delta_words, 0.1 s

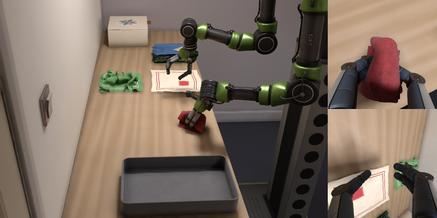R 64 787 1658, -52 85 -2, -85 -52 -8, 50, tips 0 -34 146, 12 33 146, -12 33 146. L 132 891 1401, -38 91 18, 44 0 90, 18, tips 0 19 145, 12 -16 146, -12 -17 146. Base. Camera 914, 1 51 86, 100 -1 0

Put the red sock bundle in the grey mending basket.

R right 0 open 1t500500500i500500500m500500500 L up 9 open 1t500501500i500500500m500499500 B500500500
